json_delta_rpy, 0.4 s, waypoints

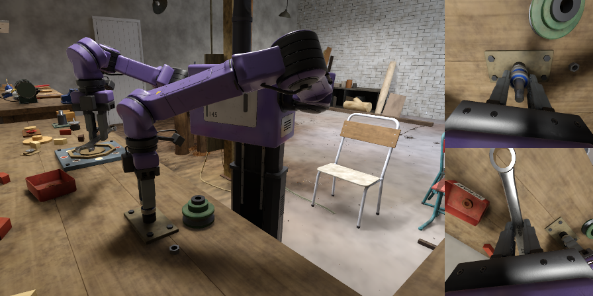R 440 -234 181, 0 0 -100, -57 82 0, 19. L 482 -10 68, 1 -1 -100, 52 85 0, 34. Base. Camera 874 454 379, -80 -51 -30, -54 84 -1

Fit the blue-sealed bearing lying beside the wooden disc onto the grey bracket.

{"right": {"position": {"x": 1.8, "y": 0.1, "z": 0.1}, "rotation": {"roll": 0.0, "pitch": 0.1, "yaw": 0.0}, "grip": 0.01}, "left": {"position": {"x": -0.3, "y": 0.7, "z": -1.5}, "rotation": {"roll": 0.2, "pitch": 0.4, "yaw": 0.1}, "grip": 0.25}}
